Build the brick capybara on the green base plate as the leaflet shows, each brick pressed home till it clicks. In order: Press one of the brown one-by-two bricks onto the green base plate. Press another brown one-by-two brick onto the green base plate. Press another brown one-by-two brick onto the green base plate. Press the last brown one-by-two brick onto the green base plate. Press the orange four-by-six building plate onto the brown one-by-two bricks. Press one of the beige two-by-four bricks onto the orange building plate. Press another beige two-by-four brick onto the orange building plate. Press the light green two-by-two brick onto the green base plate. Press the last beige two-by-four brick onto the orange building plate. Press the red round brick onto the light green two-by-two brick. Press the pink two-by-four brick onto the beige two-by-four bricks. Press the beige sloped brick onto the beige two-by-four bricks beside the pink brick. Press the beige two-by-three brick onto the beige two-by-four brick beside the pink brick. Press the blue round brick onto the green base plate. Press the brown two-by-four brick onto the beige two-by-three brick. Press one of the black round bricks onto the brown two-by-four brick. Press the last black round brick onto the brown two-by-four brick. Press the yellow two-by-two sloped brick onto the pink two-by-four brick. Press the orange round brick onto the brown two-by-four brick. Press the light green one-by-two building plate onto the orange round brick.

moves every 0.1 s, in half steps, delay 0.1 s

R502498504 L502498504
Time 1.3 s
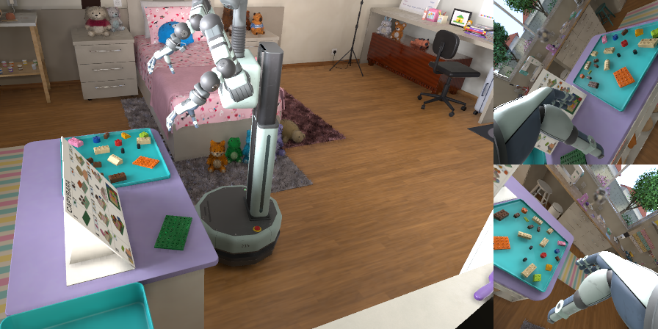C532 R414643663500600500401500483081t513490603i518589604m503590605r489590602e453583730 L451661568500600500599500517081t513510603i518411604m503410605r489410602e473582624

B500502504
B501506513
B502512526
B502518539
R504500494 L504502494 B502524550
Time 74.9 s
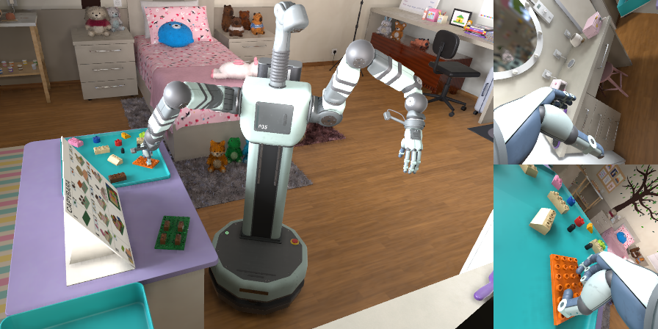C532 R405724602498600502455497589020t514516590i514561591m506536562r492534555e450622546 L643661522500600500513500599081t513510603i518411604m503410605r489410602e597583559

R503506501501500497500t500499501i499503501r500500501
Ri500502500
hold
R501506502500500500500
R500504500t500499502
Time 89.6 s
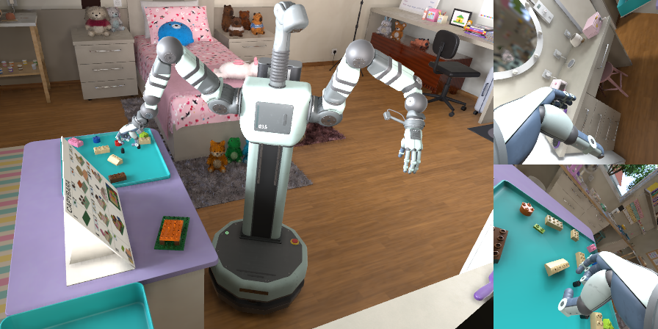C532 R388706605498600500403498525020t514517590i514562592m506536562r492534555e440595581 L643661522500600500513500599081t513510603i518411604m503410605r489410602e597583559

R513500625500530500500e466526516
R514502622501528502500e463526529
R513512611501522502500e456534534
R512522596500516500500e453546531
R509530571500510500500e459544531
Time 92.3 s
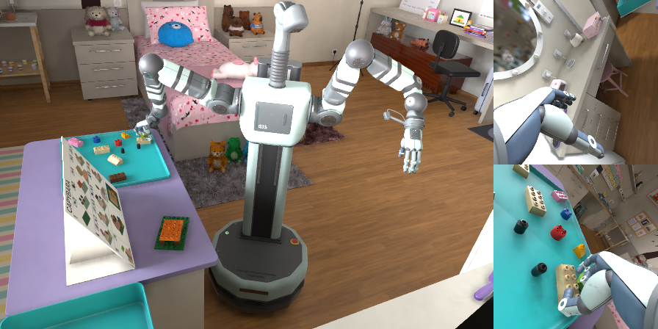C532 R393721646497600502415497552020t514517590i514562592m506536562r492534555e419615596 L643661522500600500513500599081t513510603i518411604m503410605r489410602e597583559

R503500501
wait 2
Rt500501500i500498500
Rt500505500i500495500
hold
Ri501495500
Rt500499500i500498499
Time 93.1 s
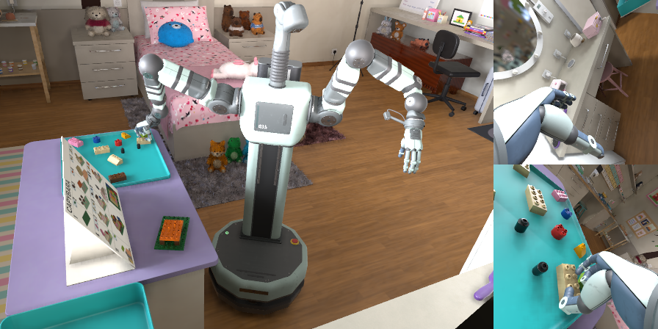C532 R393722646497600502415497552016t514519590i514559592m506536562r492534555e419616597 L643661522500600500513500599081t513510603i518411604m503410605r489410602e597583559

Rt500502499i501496498m500500498r500500498
R501498502t501503499i501495498m500500497
R501488502t501505498i501495498r500500497
R501472502m500500497
R502448495500498500500t500505498i501494498r500500498
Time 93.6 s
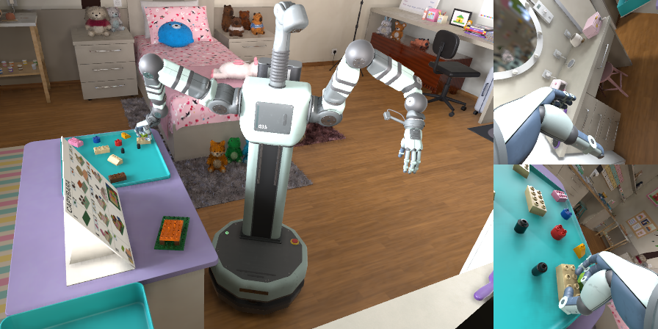C532 R393721646497600502415497552016t514519591i514558592m506536560r492534553e419615596 L643661522500600500513500599081t513510603i518411604m503410605r489410602e597583559

R500430482500496500500m500500497r500500498
R496432449500492500500r500500498
R491450416500486500500
R489474392500478500500m500500497r500500498
R489490379499472498500
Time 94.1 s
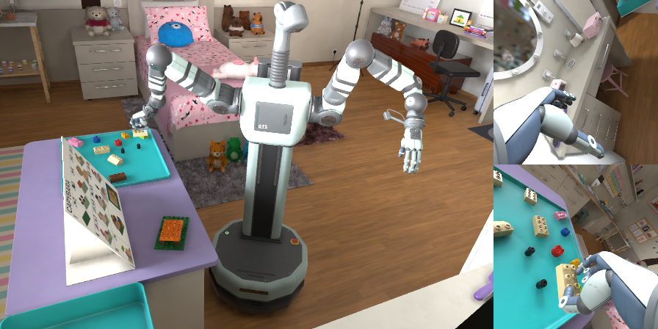C532 R391705634497600502411497546016t514519590i514559592m506536556r492534550e430603584 L643661522500600500513500599081t513510603i518411604m503410605r489410602e597583559

R493498373499470498500
R500500374498470501500m500501499r500501498
R510500376498470501500
R516498375500470500500
R521498377500470500500
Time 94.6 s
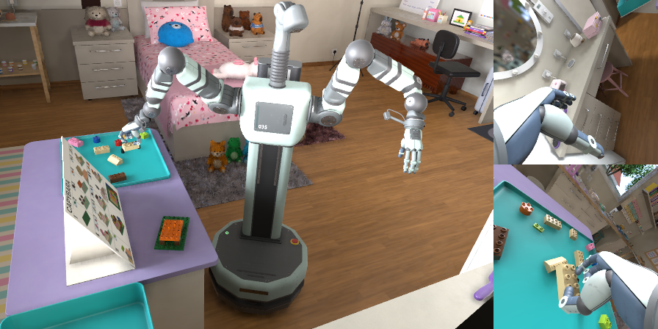C532 R390704599497600500402497520016t514519590i514559592m506537553r492535548e444600567 L643661522500600500513500599081t513510603i518411604m503410605r489410602e597583559

R527500376499468498500r500501499
R535500379497470499500
R543498380498470501500
R549498384500470500500
R555500387500470500500
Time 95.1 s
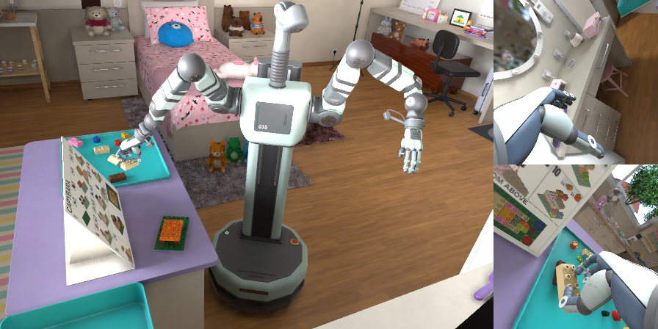C532 R398704564497600499401497490016t514519590i514559592m506537553r492536546e464601553 L643661522500600500513500599081t513510603i518411604m503410605r489410602e597583559

R560500389500470500500
R564500392499470498500
R567500395497470499500
R570500396498468501500e551502496
R570500396500468500500e529492506
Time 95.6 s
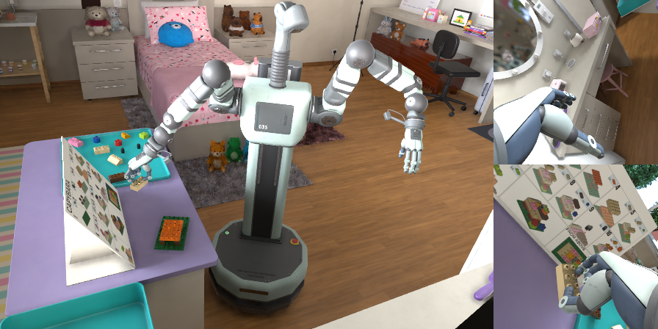C532 R415704533497600498407497462016t514519590i514559592m506537553r492536546e484603548 L643661522500600500513500599081t513510603i518411604m503410605r489410602e597583559

R568498397499470498500e512490507
R568498397499470498500e503494505
R568500397500472500500e505504497
R563504404500478500500e504514489
R557508415498482501500e499518485
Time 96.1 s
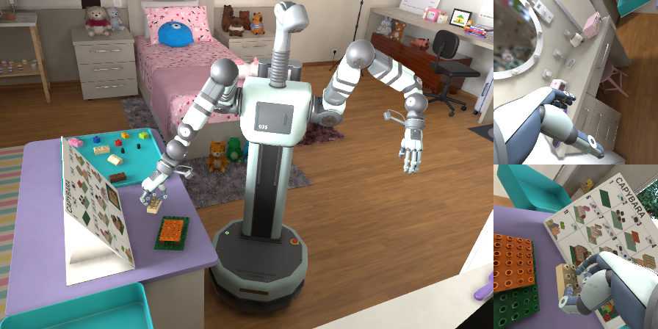C532 R435704503498600498422497437016t514519590i514559592m506537553r492536546e488602549 L643661522500600500513500599081t513510603i518411604m503410605r489410602e597583559

R543514433497488499500
R530520452
R517522474500498500500
R507518492
R503510501
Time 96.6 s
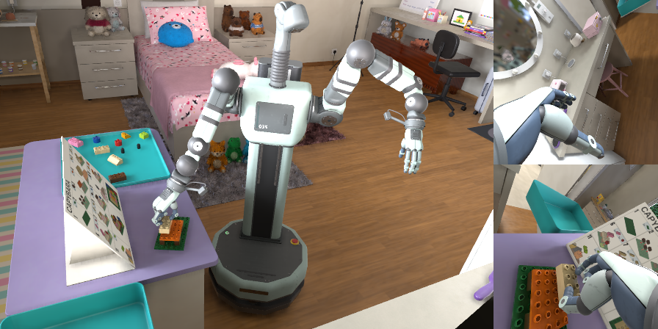C532 R446708486498600498428497430016t514519590i514559592m506537553r492536546e490608544 L644661522500600500513500599081t513510603i518411604m503410605r489410602e597582559

R499502503
hold
hold
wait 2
R496498502
R495498503
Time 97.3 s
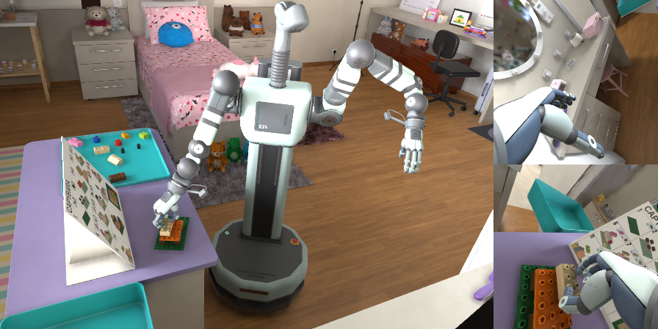C532 R446710486498600498429497430016t514519590i514559592m506537553r492536546e490609544 L644661522500600500513500599081t513510603i518411604m503410605r489410602e597582559

hold
R499500503
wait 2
R499502503499500498500
R498506501498500496500
R496510502496500497500
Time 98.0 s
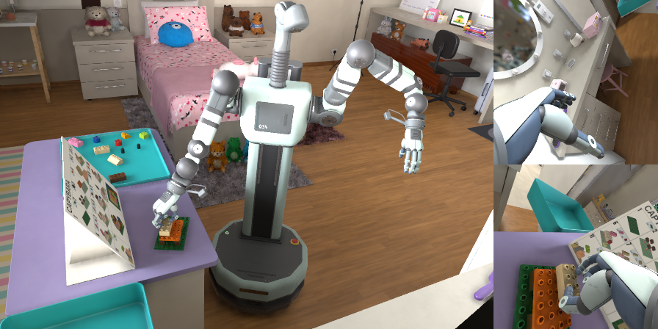C532 R446710486499600497428497430016t514519590i514559592m506537553r492536546e489609544 L644661522500600500513500599081t513510603i518411604m503411605r489410602e597582559

R496508502496500497500
R497506504
R499506503
hold
R498502501
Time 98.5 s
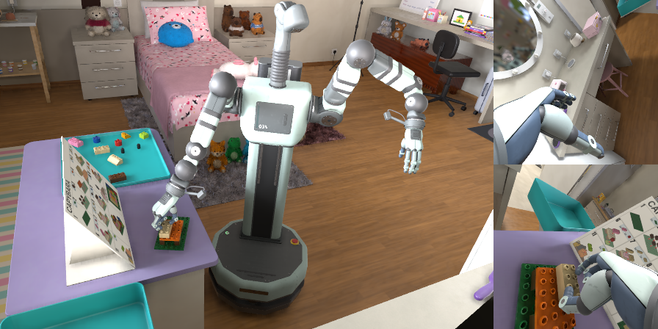C532 R445713486501600496428497430016t514519590i514559592m506537553r492536546e487610543 L644661522500600500513500599081t513510603i518411604m503410605r489410602e597582559

hold
R499502503
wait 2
R499506503
R499510503503500501500
R499516503504500503500
R499522503504500505500
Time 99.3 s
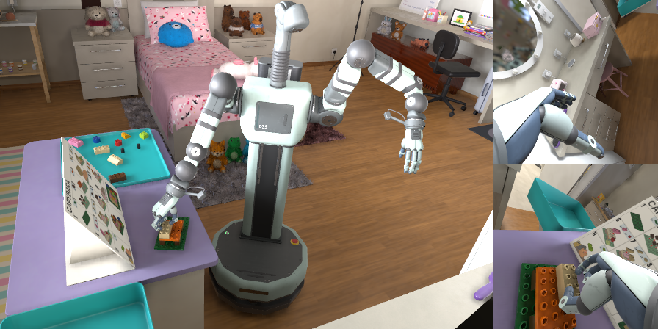C532 R445713486500600496428497430016t514519590i514559592m506537553r492536546e487611542 L644661522500600500513500599081t513510603i518411604m503410605r489410602e597582559

R499526503
R498528501
R498524501
R499526503
hold
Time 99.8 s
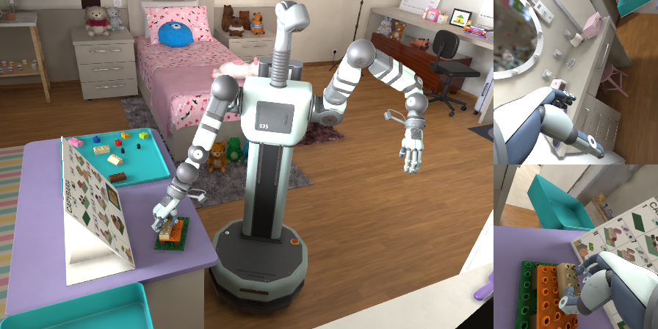C532 R445714486497600497428496430017t514519589i514559590m506537553r492536546e488613541 L644661522500600500513500599081t513510603i518411604m503410605r489410602e597582559

hold
R499516503t500502500i500497500
R499506503t500500501i500499500
R499502503t500499500i500501500
R499498503
R499496503t500498500i500502501
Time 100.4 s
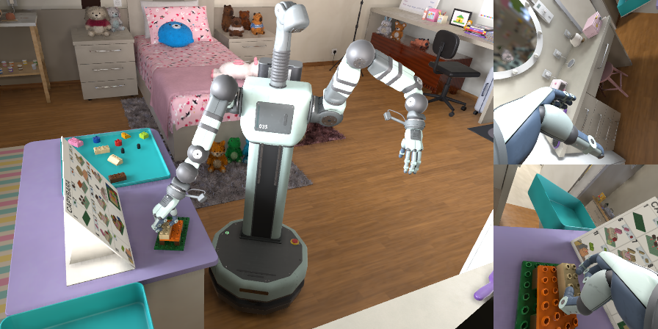C532 R445714485498600498428497430017t514519590i514559590m506537553r492536546e488612542 L643661522500600500513500599081t513510603i518411604m503410605r489410602e597583559

R499490503i500501500
R499480503i500501500m500500501r500500501
R496472506i500501500m500499505r500499504
R485468525500502500500t500500501m500500505r500499505
R470468550500506500500i499501501m500500505r500499504
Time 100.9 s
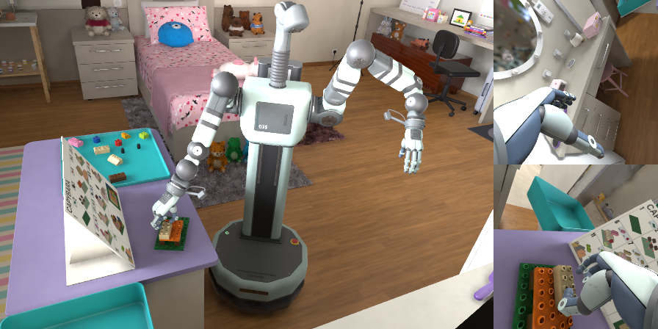C532 R445710486498600498428497430020t514517590i514561590m506537555r492536548e489609543 L644661522500600500513500599081t513510603i518411604m503410605r489410602e597582559

R455476577500510500500m500500505r500499505
R443488598500516500500
R436496608500522500500t500499500
R433498610500526500500r500500501
R431498610500528500500r500500501e465486515
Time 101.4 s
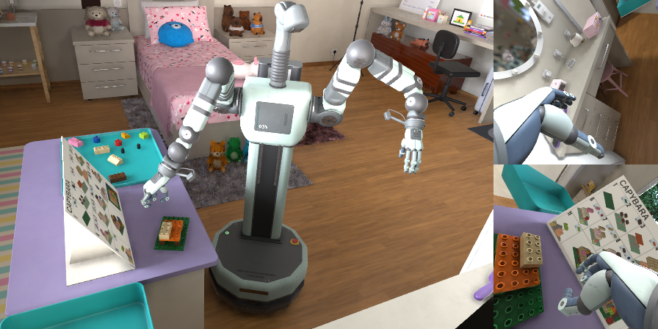C532 R433705508498600498420497440020t514517591i514562591m506537562r492534555e483600550 L644661522500600500513500599081t513510603i518411604m503410605r489410602e597582559

R433498610500528500500
R433500610500528500500
R432500608500526500500
R430498609500526500500
R427498608500528500500
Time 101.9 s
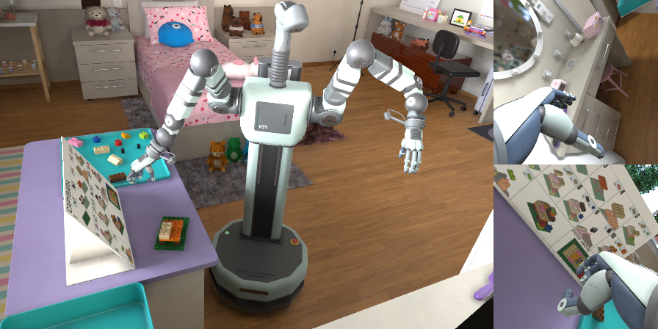C532 R414706538497600499407497463021t514516590i514562591m506537562r492534555e469596556 L644661522500600500513500599081t513510603i518411604m503410605r489410602e597582559

R428500605501528502500
R426498606501526502500
R425498604500526500500
R425498602500528500500
R423498603500528500500
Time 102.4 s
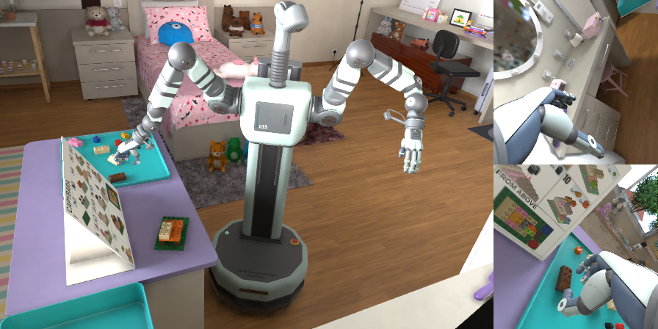C532 R394706567497600499401497488021t514516590i514562591m506537562r492534555e450595568 L643661522500600500513500599081t513510603i518411604m503410605r489410602e597582559

R422498601500526500500
R421498600501526502500
R421498600501528502500
R421498600500528500500
R422500597498526501500
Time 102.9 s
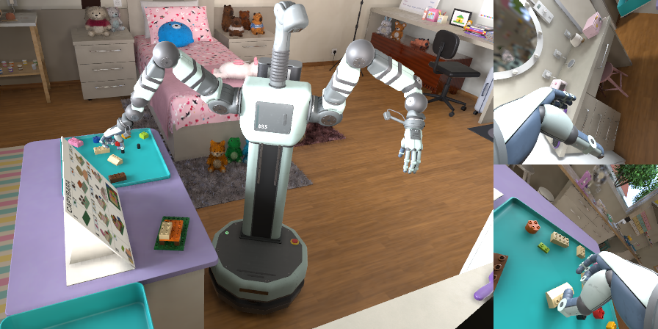C532 R372706596497600501401497514021t514516590i514562591m506537562r492534555e435600580 L643661522500600500513500599081t513510603i518411604m503410605r489410602e597582559

R428508590499520503500
R438518578501516502500
R456530556500510500500
R472536535500504500500
R487530519501502502500
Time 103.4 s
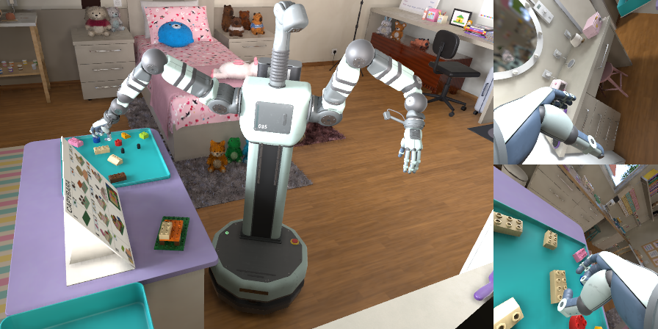C532 R354710618498600500405498531021t514516590i514562591m506537562r492534555e423610591 L643661522500600500513500599081t513510603i518411604m503410605r489410602e597582559

R497520508
R503510501
hold
hold
hold
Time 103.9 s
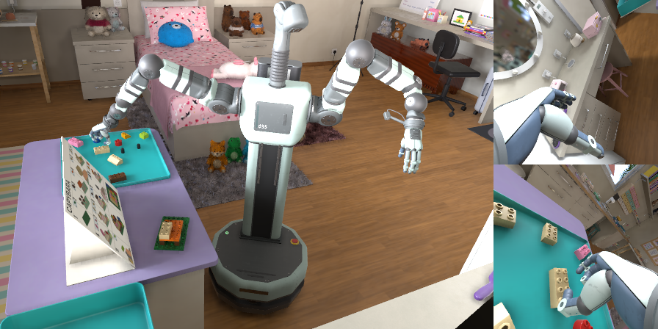C532 R352716620497600501405497532021t514516590i514562591m506537562r492534555e420615593 L643661522500600500513500599081t513510603i518411604m503410605r489410602e597582559

hold
hold
R504498500
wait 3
R501504502
R501512502
R501520502
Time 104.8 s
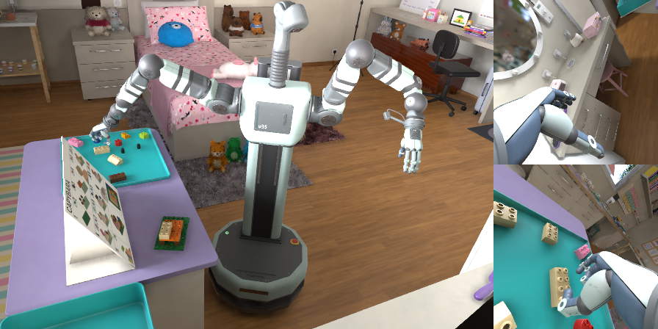C532 R352716620497600501405497532021t514516590i514562591m506537562r492534555e420615593 L643661522500600500513500599081t513510603i518411604m503410605r489410602e597582559

R501524502500502500500
R501520502
R501512502
hold
hold
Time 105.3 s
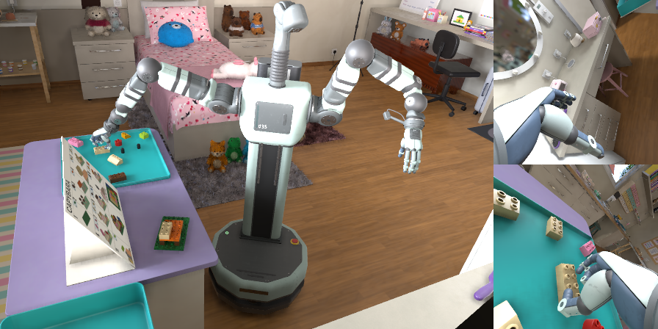C532 R352722620497600501406497533021t514516590i514562591m506537562r492534555e418619594 L643661522500600500513500599081t513510603i518411604m503410605r489410602e597582559

hold
Rt500504500i500497500
Rt500505500i501495500
Ri501495500
Rt500503500i500495500
R503500501t500499499i500498499
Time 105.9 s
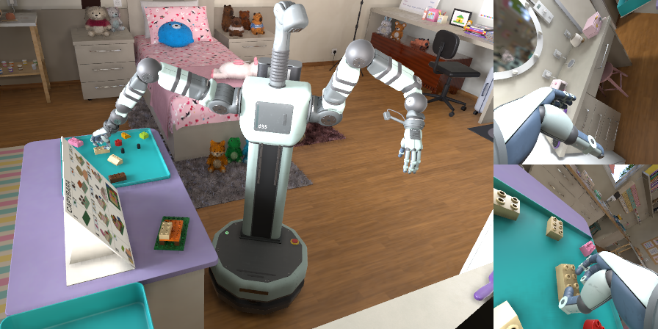C532 R352722620497600501406497533016t514519591i514559592m506537562r492534555e418619594 L643661522500600500513500599081t513510603i518411604m503410605r489410602e597582559

Rt500502499i501496498m500500498r500500498
Rt500504499i501496498m500500497
Rt501506499i501495499r500500497
R501492502m500500497
R501480502r500500498
R504460500t500505498m500500497r500500498
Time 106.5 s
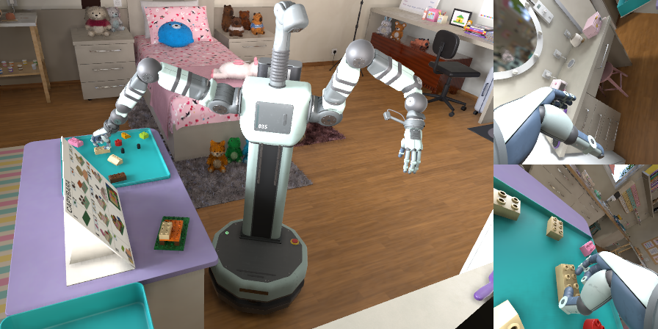C532 R352721620497600501406497533016t514519591i514558592m506537559r492534552e418619594 L643661522500600500513500599081t513510603i518411604m503411605r489410602e597582559

R507436497500498500500
R519428480500494500500i501494497m500500497r500500498
R541436452500490500500
R559454428500486500500m500500498r500500498
R569478412500480500500
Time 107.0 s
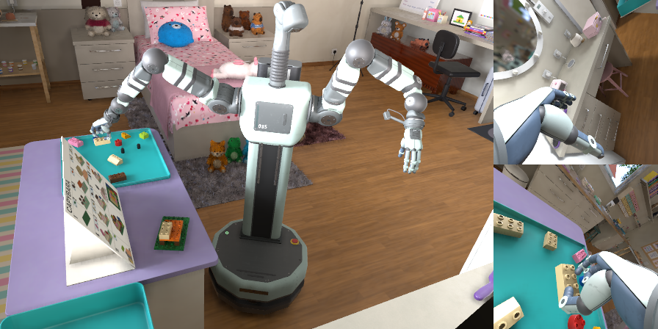C532 R357706614497600501404497529016t514519591i514559592m506537554r492534550e426607588 L643661522500600500513500599081t513510603i518411604m503410605r489410602e597582559

R575494407500476500500
R576498404500474500500m500501499r500501499
R576500404499474498500
R578500403499474498500
R578500403500474500500
